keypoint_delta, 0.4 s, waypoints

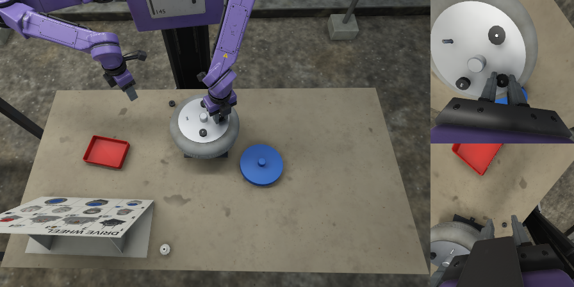R -325 757 551, 0 100 0, -63 0 78, 40. L -9 791 465, 0 100 0, 88 1 47, 25. Base. Camera 957, -3 91 42, 100 3 0

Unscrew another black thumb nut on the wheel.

R501500500 L501501500465500498536500501 B500500500
